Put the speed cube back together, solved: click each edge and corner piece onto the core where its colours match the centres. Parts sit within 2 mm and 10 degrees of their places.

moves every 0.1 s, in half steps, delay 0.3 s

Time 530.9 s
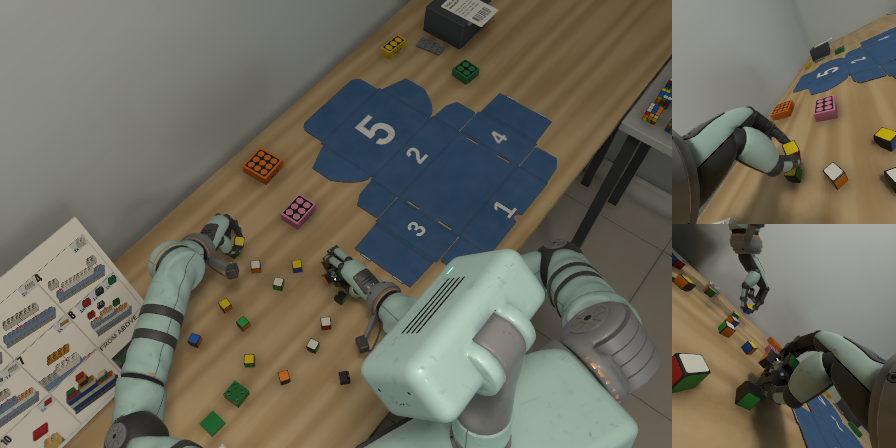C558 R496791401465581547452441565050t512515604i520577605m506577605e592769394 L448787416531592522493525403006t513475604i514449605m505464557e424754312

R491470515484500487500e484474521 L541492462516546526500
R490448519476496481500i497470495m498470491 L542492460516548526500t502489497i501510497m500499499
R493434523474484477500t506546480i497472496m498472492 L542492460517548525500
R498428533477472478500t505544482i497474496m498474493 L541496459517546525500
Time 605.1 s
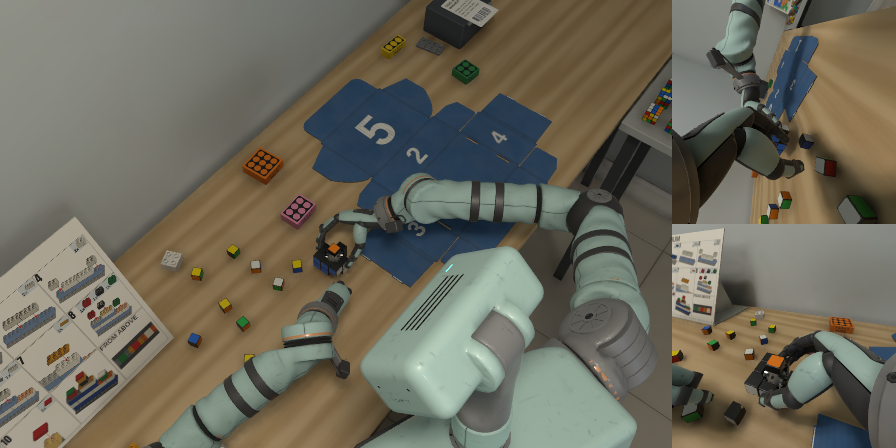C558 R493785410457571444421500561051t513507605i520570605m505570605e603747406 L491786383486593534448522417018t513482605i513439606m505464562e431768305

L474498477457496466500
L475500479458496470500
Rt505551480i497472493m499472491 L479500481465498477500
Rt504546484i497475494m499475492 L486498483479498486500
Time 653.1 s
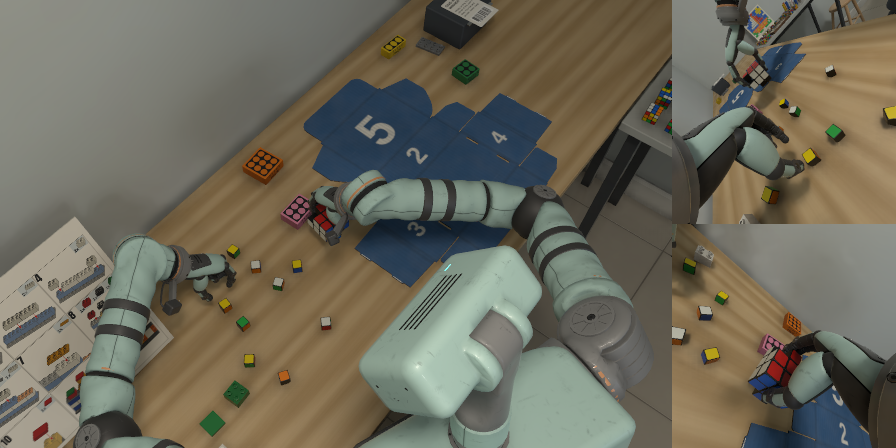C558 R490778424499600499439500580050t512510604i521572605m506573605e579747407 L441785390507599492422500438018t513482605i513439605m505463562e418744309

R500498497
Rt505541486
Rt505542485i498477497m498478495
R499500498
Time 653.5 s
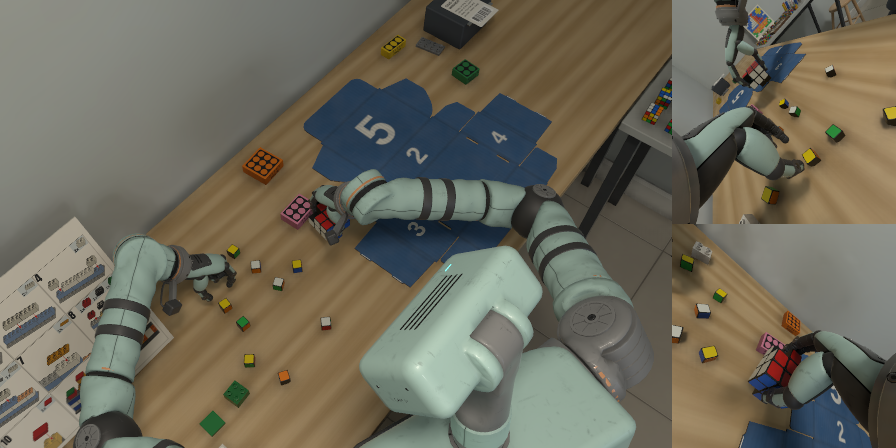C558 R491778424500600500440500580050t512510604i521572605m506573605e579747408 L441785390507599492422500438018t513482605i513439605m505463562e418744309

hold
Rt505544484i498476496m499477494
hold
hold
R513514513501502502500 L503510495
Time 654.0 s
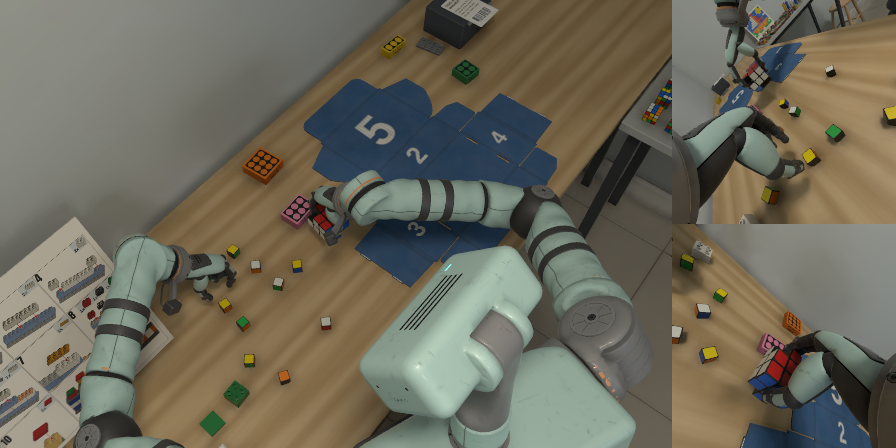C558 R490779424500600500440500580050t512510604i520573605m505573605e578747407 L441785390507599492422500438018t513482605i513439605m505463562e418744309

R521532526503504503500t503534491i499482498m500482497 L505526491
R524542529t501512499i500494500m500494500 L507536489
R523546528500504503500t500499500i500501500m500501500 L508538491t500496500i500503500
R513536516t500499500i500502500 L505530493t500494500i500505500
R505520503t500499500i500502500m500502500 L502520496
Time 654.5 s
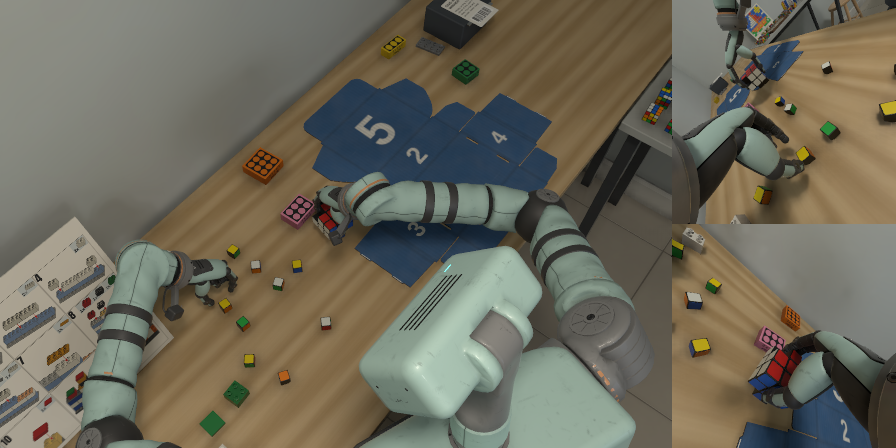C558 R493784428499600501441499581051t512510604i520573605m506573606e581749407 L441790389507599492422500438018t513482605i513439605m505463562e418746308

R502508499t500499500i500502500m500502500 Lt500495500i500505500
Rt501496499i500505500m500506500 L502500499t500495500i500505500
Rt501488499i500510500m500511500 Li500505500
Rt501489500i500510500 Li501505500
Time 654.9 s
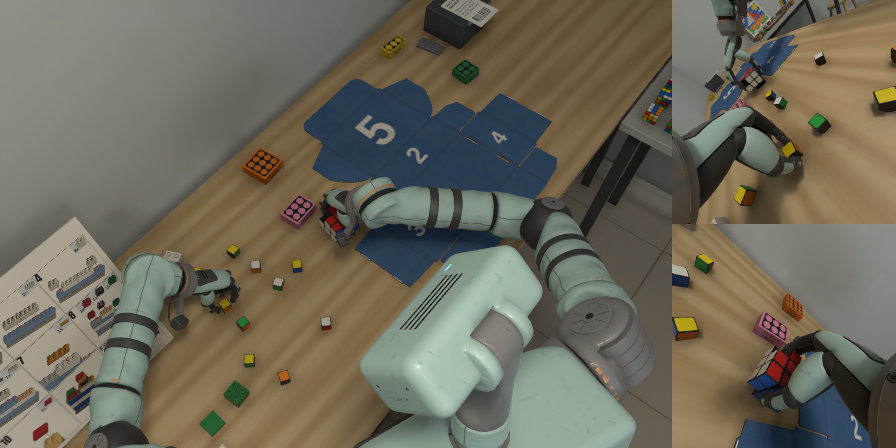C558 R495792431498600500442499582056t511507604i520575605m506575606e584753405 L442796388507599492422500438011t513477605i513443605m505463562e419750307

Rt501493501i500505500m500505500 Lt500496499i501504499
Rt500499501i499499500m500499500 Lt500492497i501507497m500500498
Ri499496500m500497499 Lt501488496i502510496m500500497
Ri500496500m500496500 Li501510497
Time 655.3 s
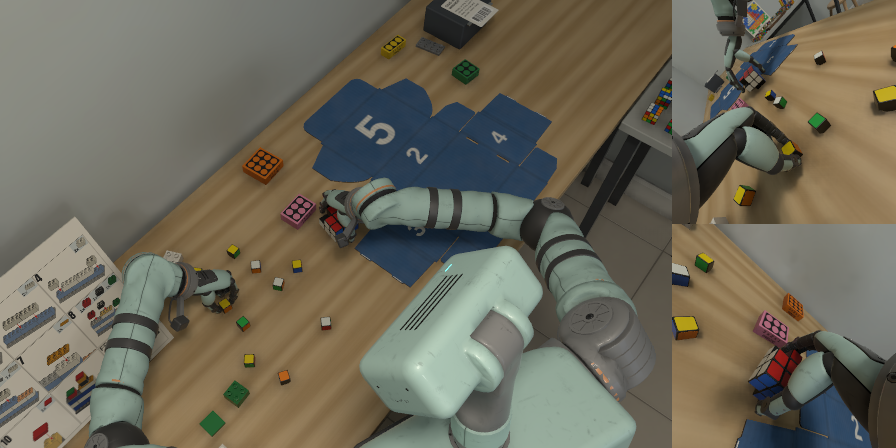C558 R495792431498600500442498582077t512497604i521586605m506585606e584753405 L442796388507599492422500438007t513475605i513447606m505463562e420750307

R503494497t500501500m500497500 Lm500500497
Re498492504 Lm500500497
Li502511497
hold
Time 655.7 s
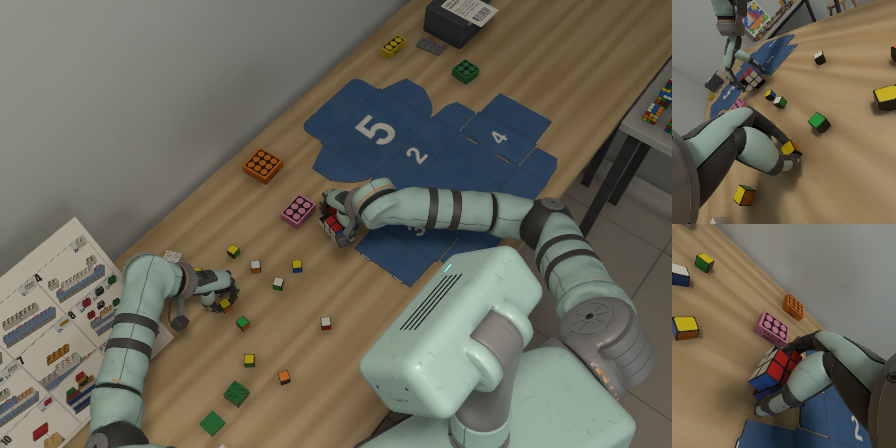C558 R495792431498600500442499582073t512497605i520581606m506582605e584753405 L442796388507599492422500438005t513473604i513447605m505463560e420750307

Lm500500497
hold
R502486499
R502468499 Lm500500498
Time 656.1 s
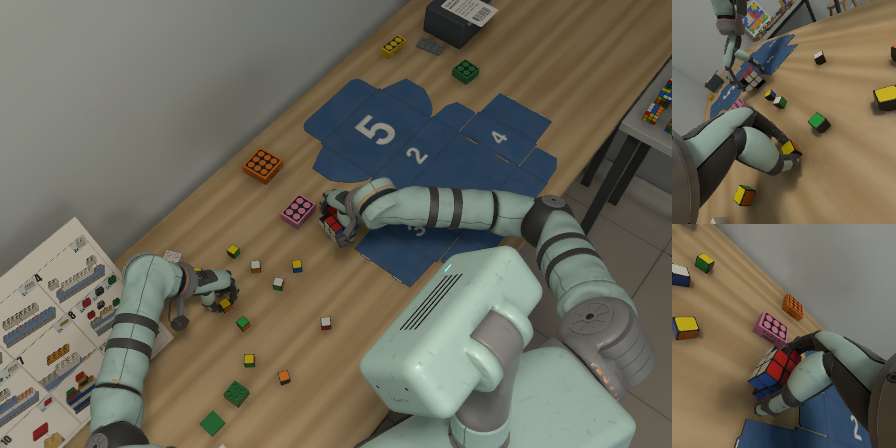C558 R495791431498600500442499582071t512497605i520581606m506581606e584752406 L442796388507599492422500438005t513473604i513447605m505463557e419750307

R502452499500492500500 L505490496501498502500
R502442499502478499500 L509480498503498503500
R502448499502464499500 L523464499509498508500
R503468500500452500500 L541444500517496515500
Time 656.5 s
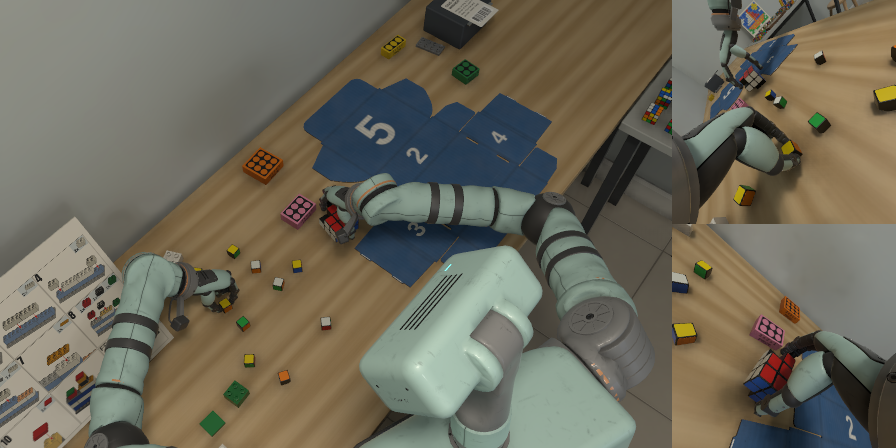C558 R495787431498600500441498581071t512497605i520581606m506581606e584751406 L442796388507599492422500438005t513473604i513447605m506463554e419750307

R503484500500446500500 L562436501525492524500
R503492500500446500500 L582438503532490530500
R502496499500446500500 L593452504538490534500
R502498499500444500500 L598470503539490538500e520522528
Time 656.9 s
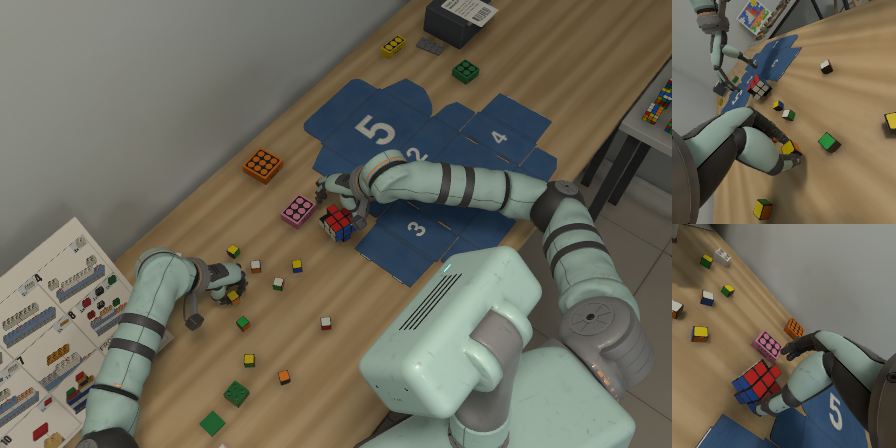C558 R495779431499600500420499560071t512497605i520581606m506581606e587745408 L448787389497600501424499435005t513473604i513447605m506463553e417747304

R501498502500444500500 L599490504540490540500e540548542
R501498502500444500500 L598512506540490540500
R502498499502444499500 L596532507539488538500
R500496497503444500500 L593550507537488539500
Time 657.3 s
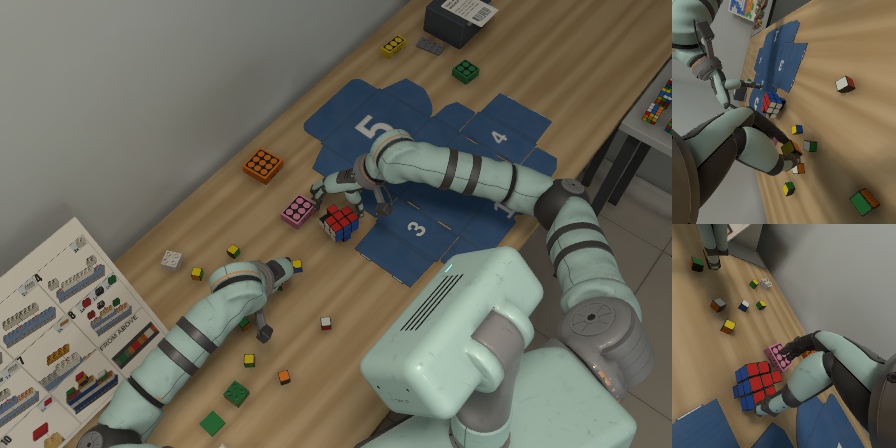C558 R495778431499600500402499521071t512497605i520581606m506581606e589744409 L468779391469591528430498429005t513473604i513447605m506463553e418747306

R500496497502444499500 L581558504532490536500
R500498497502444499500 L560558500523492528500
R499510498500448500500 L536550499514496517500t501495499i501505499
R499530498500454500500 L517538496t499500500i500501500
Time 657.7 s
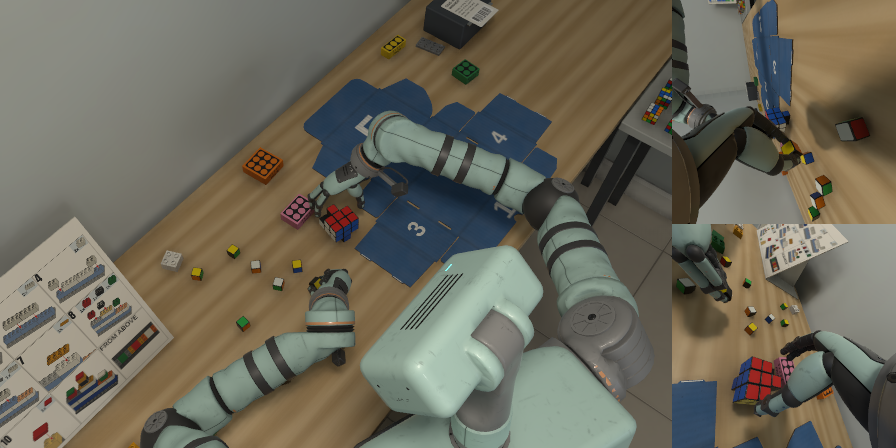C558 R495778431499600500402499478071t512497605i520581606m506581606e585744409 L488786394443567547436500423005t513473604i513447605m506463553e434764316

R499544498502466499500 L508524494501500502500t500501500i500499500e506504501
R500548497502482499500 L505514493t500502500i500499500
R502538499502494499500t500505500i500496500m500495500 L505504493t500502500i500498500
R502522499t500510500i500490500m500490500 L505494493t500503500i500497500
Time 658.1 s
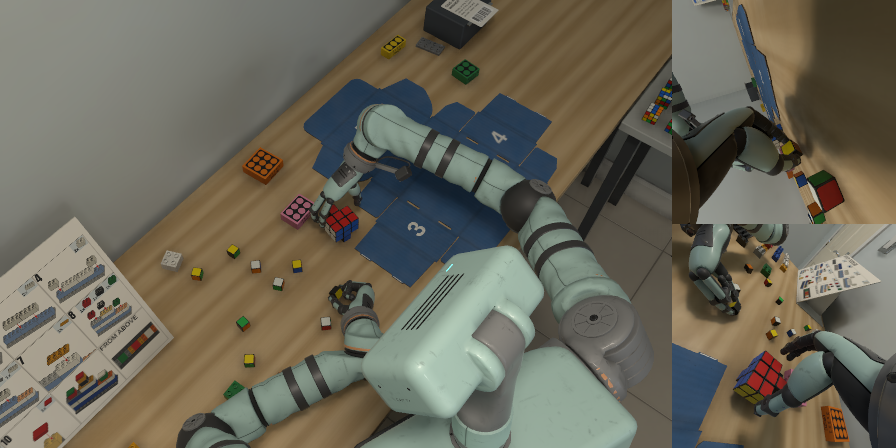C558 R495783432499600499417499444071t512497605i520581606m506581606e575744408 L495796394435556551439500421007t513474604i513446606m506463553e446773317

R500510497t500510500i500489500m500489500 L504478492t500506500i500494500m500500503
Rt500510500i500490500m500488500 L501458489497502497500m500500505
Rt500501500i500499500m500495500 L484452487490502488500m500500507
Rt501518498i499493499m499492498 L455460485479502474500i499499500e446468485
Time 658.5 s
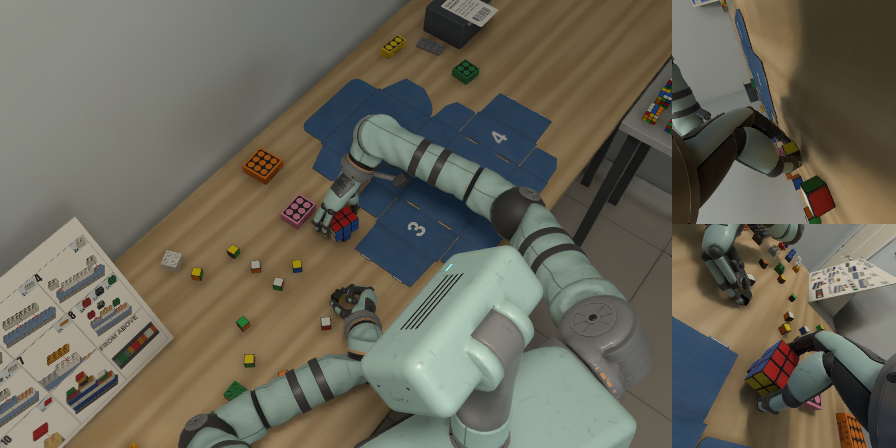C558 R495791432500600500420500440059t512504605i520574606m506575606e571747406 L496796393435556550439500421011t513477604i513444606m506463553e446774317

R500488497t503538491i498484498m499484495 L431468484471504464500m500500504
R500472497t505552481i498475495m499476492 L419474483467506460500
R501458492498506504500 L414478483463506458500
R499452483495518509500t505551479i498472493m499473490 L411482482463506458500m500500501
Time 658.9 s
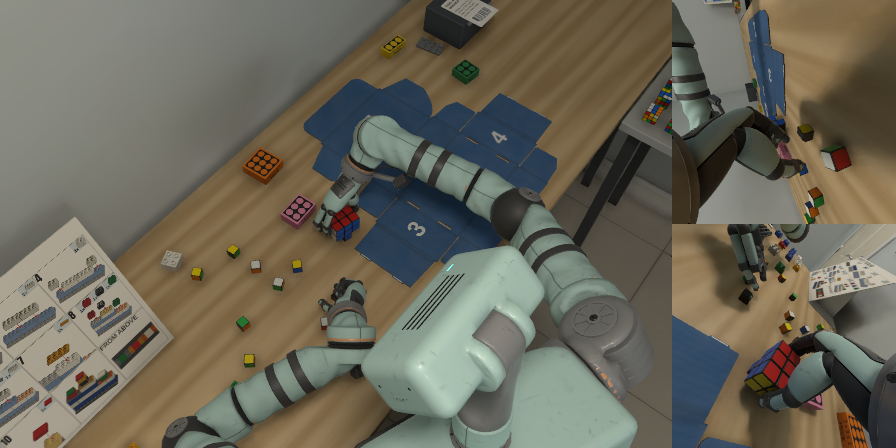C558 R495791432500600500420500440052t513506605i520571605m505570606e571748406 L490788390445570544437500422017t513481604i513439606m506463560e441771315

R497454474493532516500 L411486485463506458500
R495462468491542520500 L412490487460506458500
R492472462491548520500t504549480i498473494m500473491 L415492487462506459500
R493478459493550516500t503545484i499475495m500476493 L419496489464504462500
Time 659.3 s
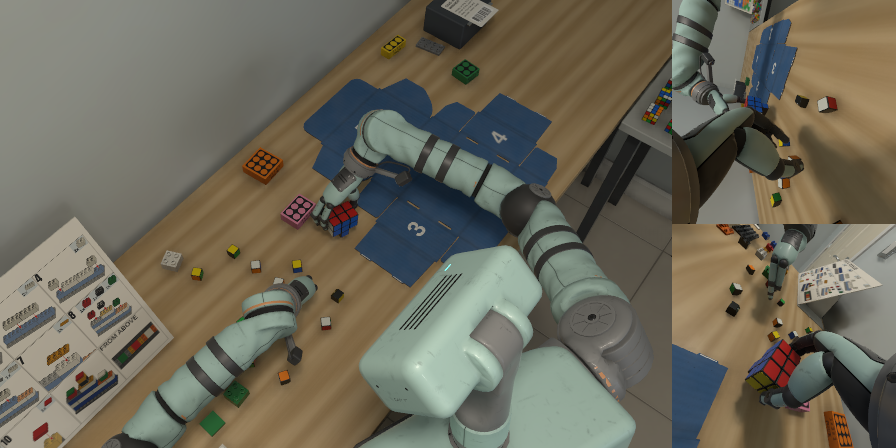C558 R494783429495600498415495448050t513508605i520571605m505570605e576746407 L472786385473593524433499426018t513482604i512439606m506464562e422756305

R492484458494552512500t503541487i499478496m500478494 L436496491473504470500
R489492455496554508500t503538490i499480497m499480495e530522489 L461496490486502483500
R489498452498554501500t503535491i498481497m499481495e508524488 L481498492494502492500
R488504453499554496500t503534492i498482498 L491498495
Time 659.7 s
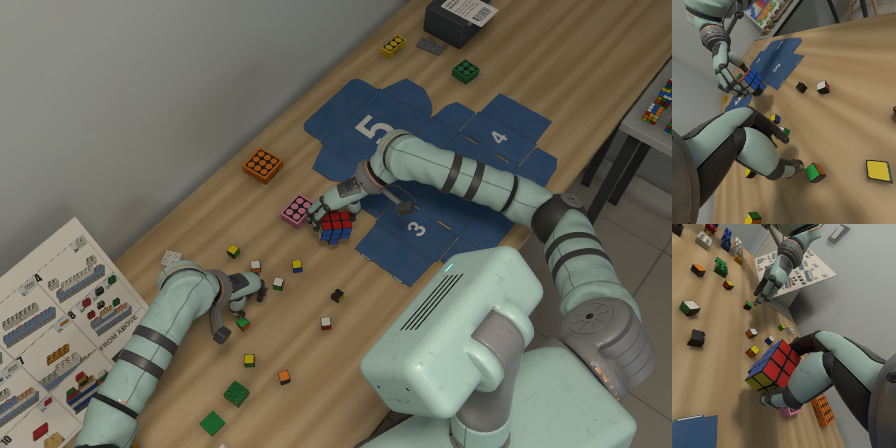C558 R492778421481598497403481483050t512508605i520570605m506570605e589751406 L454785382502600497430499429018t513482604i512439606m506464562e415745299

R486512457497552490500t503533492i498483498m499482496 L497498497
R486518460493552485500t503539489i498480497m499479495
R485520463490550482500t504546484i498475495m499476493
R487522465489544480500t505549480i498473494m499473491
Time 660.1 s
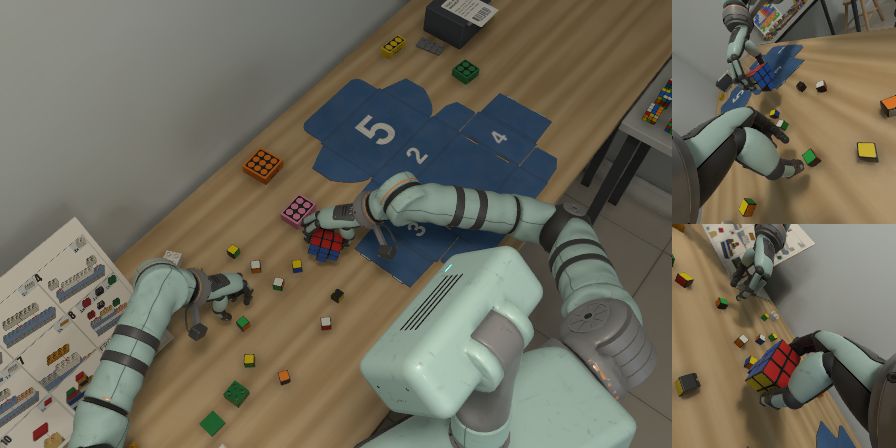C558 R489778411482598504405481524051t512508605i520570605m506570605e592755404 L450785381508599493429500430018t513482604i512439606m506464562e414744298

R489518470492534484500t505550479i498472493
R494510479495520491500 L502496499
R499502486498508494500t505549480
R501498492t504547482i499474494m500474491
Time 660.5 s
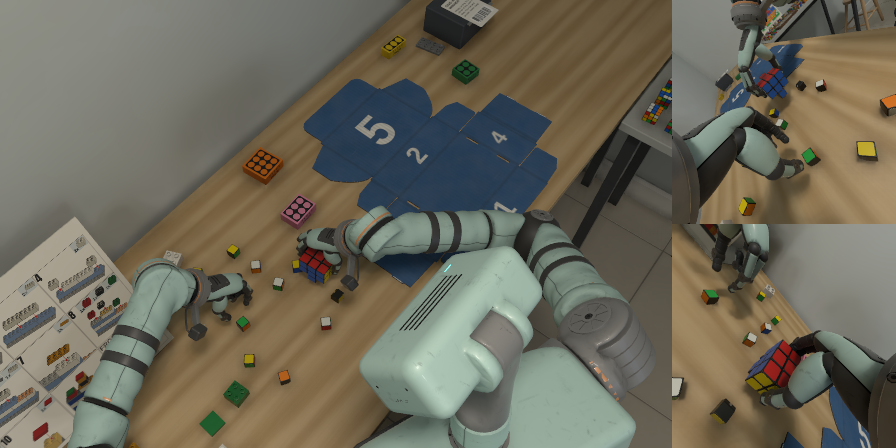C558 R486784404496600502417496556050t512508605i519570605m505570605e580758402 L450785381508599493429500430018t513482604i512439606m506464562e414744298

R501496494t503543486i499476496m500477493
Rt503539488i499479496m500479494
Rt503536490i499481497m500480495
Rt502534491i499482497m500481495
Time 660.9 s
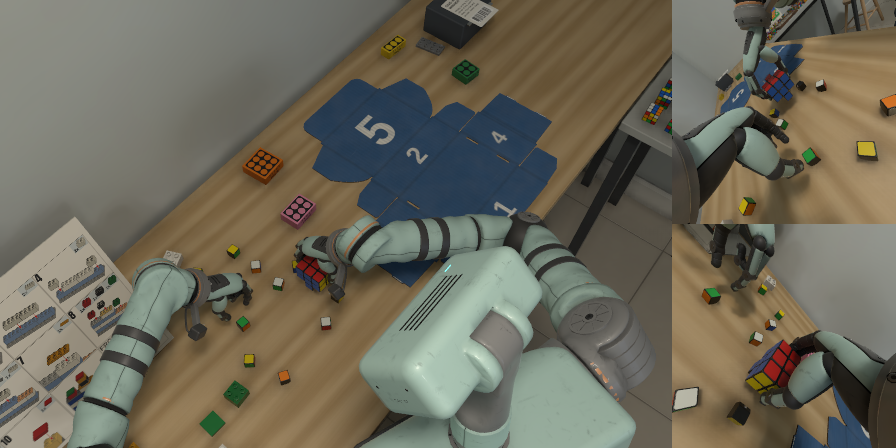C558 R485785401500600500421500561050t512508605i520570605m505570605e575759401 L450785381508599493429500430018t513482604i512439606m506464562e414744298

Rt502534492m499482495
R506504498500500503500t503537490i498481497m499480495 L505504496
R509514495498498504500t504542487i498478496m499478493 L506518492
R515520490498496504500t505545486i498477496m499477493 L508530491500498500500
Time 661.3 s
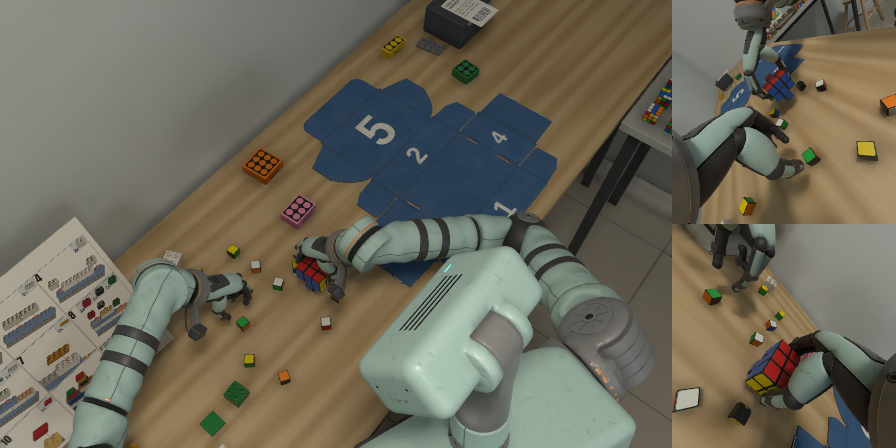C558 R485785401500600500421500561050t512507604i520570605m506570605e575759401 L450785381508599493429500430018t513482604i512439606m506464562e414744298

R521520485t505547483i498475495m499475492 L509538492
R523518484498498501500 L508536494t500495500i500507500
R520512486 L505524496
R514502489503500503500 L502514499t500495500i500508499
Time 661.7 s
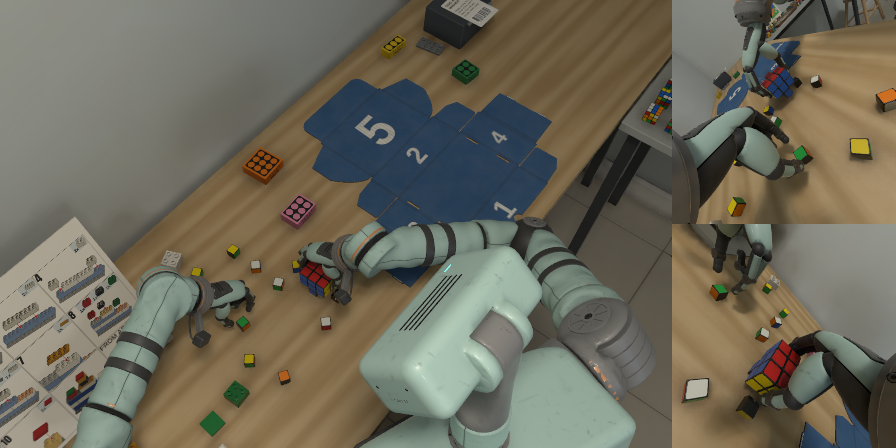C558 R488789399498600499420499560050t512508604i520570605m506570605e578761400 L451791379508599493429500429018t513482604i512439606m506464562e415747297

R511498491505500506500 Lt500496500i501508499
R512494490510500515500t505545485i498477496m499476493 Lt500496500i501507500
R517492489519500526500 L503498497t500499500i500501500
R520492486528500537500t505543486i498478496m499477493 L504492499501500502500t501495498i501504498m500500499
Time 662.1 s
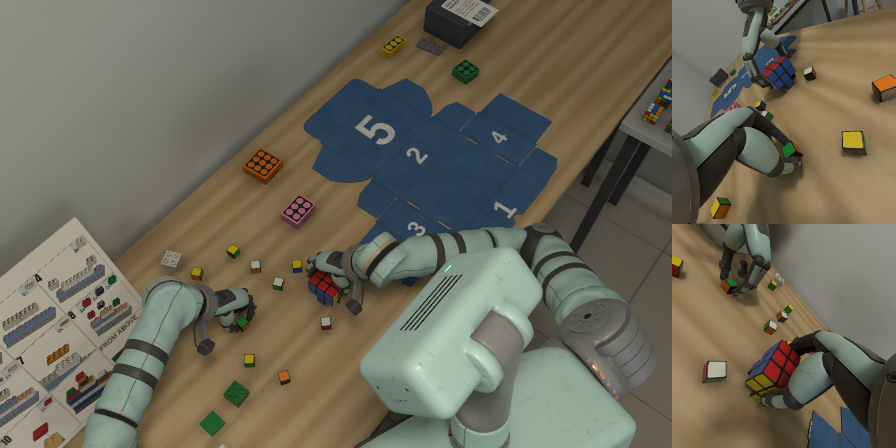C558 R491791397496600500420497559050t511508604i520570605m506570605e583764399 L451796379508599493429500429009t513477604i513447605m506464562e416750296

R521492485533502543500 L507480499503500503500t501491497i501508496m500500497
R521496485531502542500t505542487m498478494 L516468500504500512500t501489497i502510496
R520502484528500537500 L524460504508498522500m500500497
R517510486521500526500 L531464503511498532500m500500497
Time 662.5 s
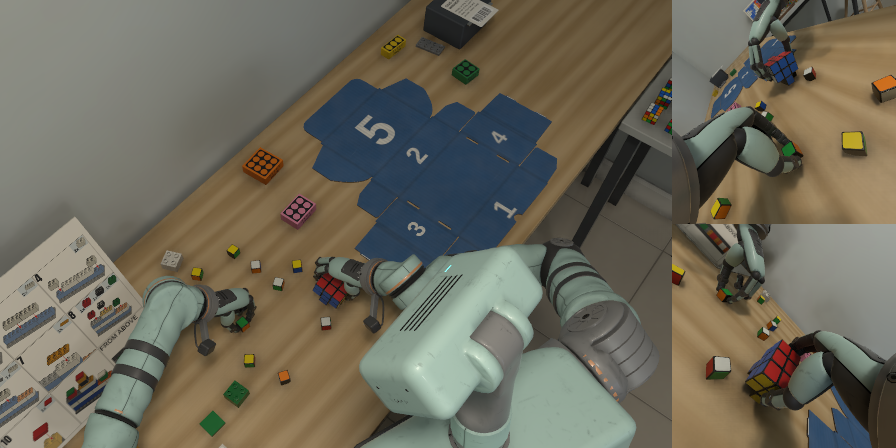C558 R494790395474595516424470557050t511508604i520570605m506570605e592769395 L452795379507600493429500429008t513476604i513449605m506463562e416750296

R512518490511500514500 L537478501514500543500
R509524492t506543486i498476496m500476493e515504490 L540490501518500550500m500500497
R506526495500500500500t506546483i498473495m500473492 L541494500525500549500e515514531
R503528497t506546481i498469494m499469491 L541496500531502544500
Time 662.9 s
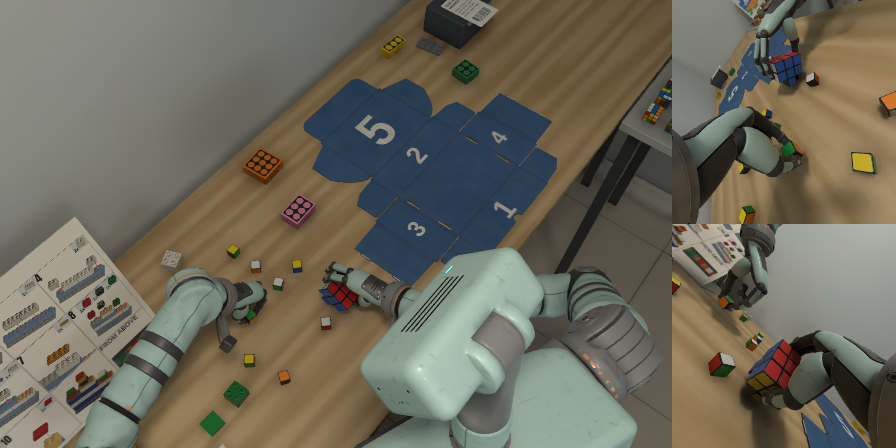C558 R497789393453582533434443549050t512509604i520571605m505571605e604776385 L457788380487599500431491428007t513475604i514449605m506463558e414745298

R502526499t506545480m499467490 L538496500537502539500m500500498
L537496501543500534500
L536496499548500528500
R498518501 L530496499546500522500m500499498
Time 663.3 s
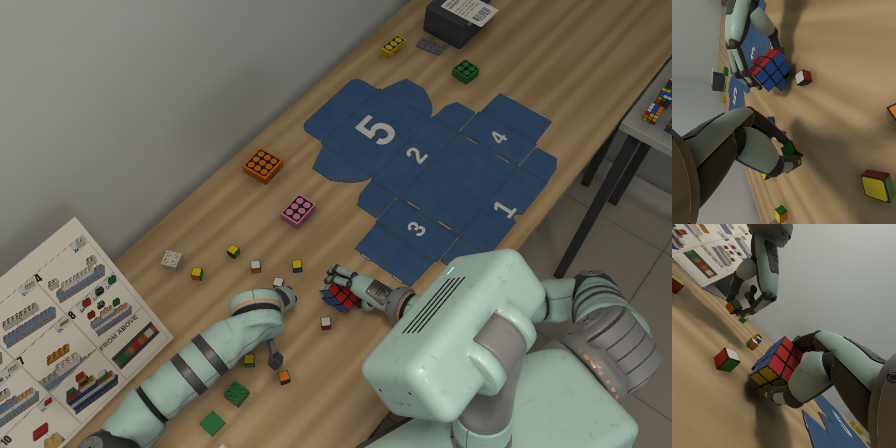C558 R498790392451580534436440548050t512515604i520577605m505577605e606777384 L465787381453586520435482426007t513475604i514449605m506463556e417747304

R496508501 L523496499535500515500
R492496506495500494500 L513496500523500509500
R489482509491500489500
R487466516488498482500 L502498499
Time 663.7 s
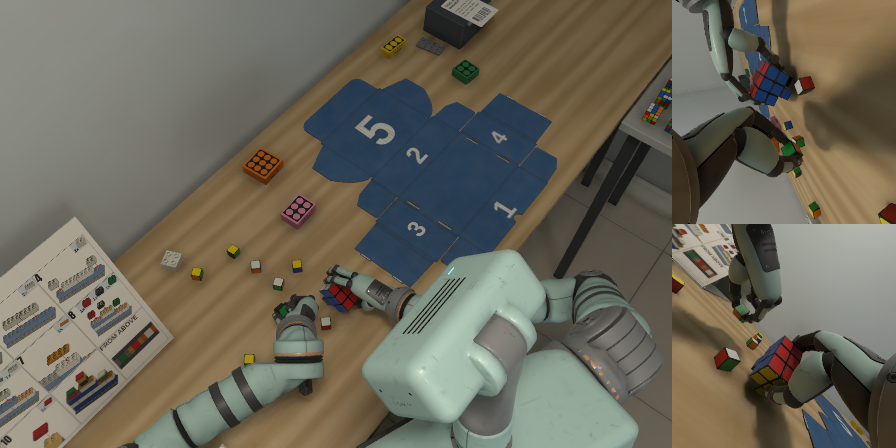C558 R498790392451581534436441549050t512515604i521577605m507577605e606777384 L471786381439565545438496422007t513475604i514449605m506463553e423759303

R488446523480496472500t506546480i497472494m498471491e457446561
R497444544478492466500t506544483i497474496m498474493
R509452575482486468500t506542485i497477496m498475493
R517464600482494471500t505540487i498478497m498477494
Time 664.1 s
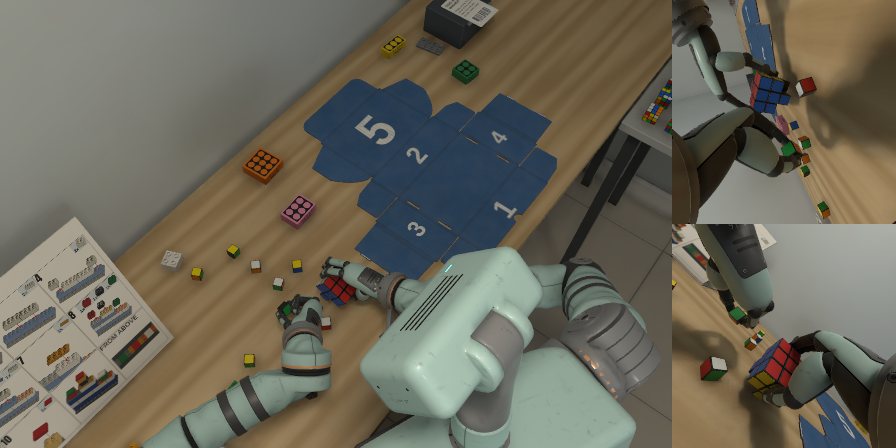C558 R495786395461588526429453553050t511511604i521572605m507573605e602775388 L472786382437560549438499421007t513475604i514449605m506462553e425763301

R521476612481510474500t505538488i498479497
R522488609482524478500t504538488m498478495
R518498599484538480500t504537489
R516504580486540483500t504540487
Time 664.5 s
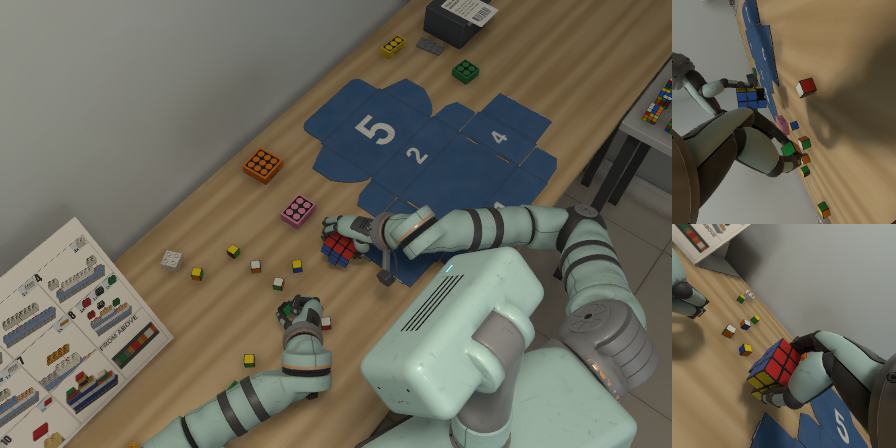C558 R498778413482598511419479554050t512510604i521572605m506573605e598755403 L472786381437560549438499421007t513475604i514449605m506462553e425763301

R511506555490534488500t505543485i498478497m499477494
R507504531496524493500t505544484i498477497
R503500510500510497500t505545483i498476496m500476493
hold
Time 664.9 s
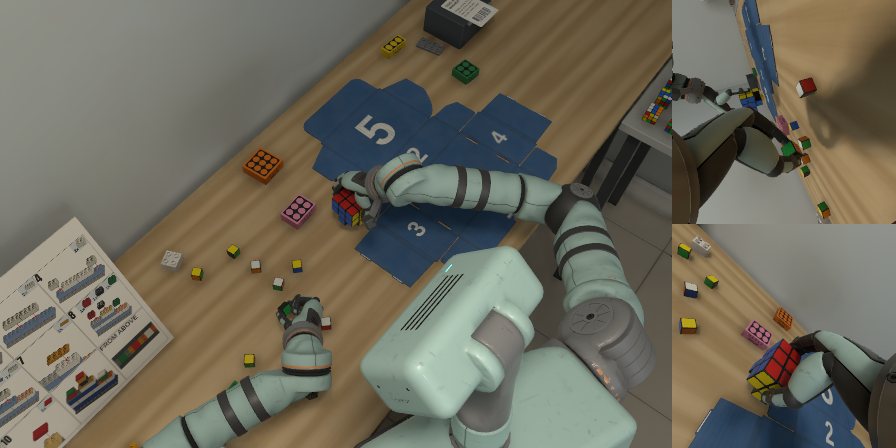C558 R502778433497600501434498575050t512510604i520572605m505572606e593746408 L472786381437560549438499421007t513475604i514449605m506462553e425763301

Rt505546482
hold
Rt504544484 Lt502490497
R500498497
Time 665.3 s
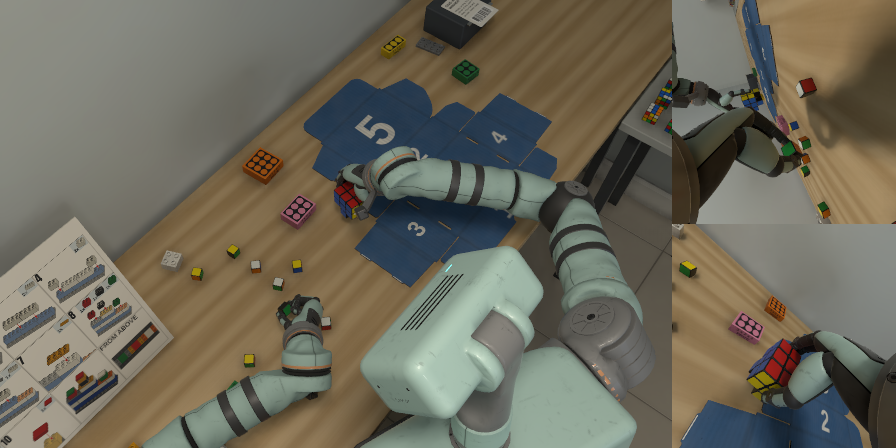C558 R503778436500600500440500580050t512510604i520572605m506572605e591745408 L472786381437560549438499421007t513475604i514449605m506462553e425763301

R497500497t505543485 L499498498
hold
hold
Rt505542486i498478497m499477494
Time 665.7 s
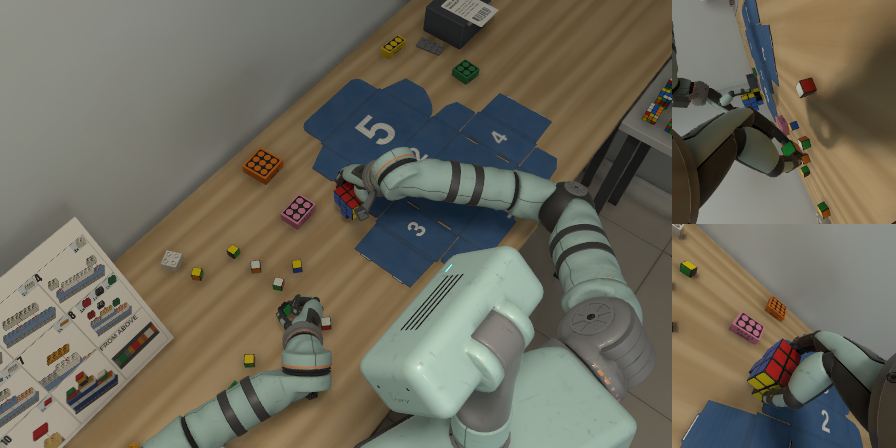C558 R503779436500600500440500580050t511510604i520572605m506572605e591745408 L472786381437560549438499421007t514475604i514449605m506462553e425763301

hold
R500498497 L504496499
R488514489500502503500t505543484 L522496511495498504500
R474532480500504503500t504535490i499483498m499482496 L547496526491498508500
R470544478500504503500t501512499i500494500m500494499 L574504540e565524573
R472548482501504504500t500499500i500501500m500501500 L588514547501500502500e574524572
